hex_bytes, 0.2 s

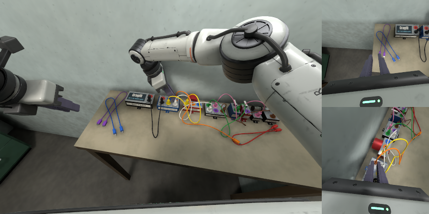R 63 402 403, 50 86 4, 11 -1 -99, 11. L -304 304 253, -2 89 46, 100 0 5, 21. Base. Head -2 50. Camera 1338, 0 76 65, 100 0 0

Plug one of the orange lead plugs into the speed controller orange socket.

800800800800800800CC6800800800800800800D65800800800800800
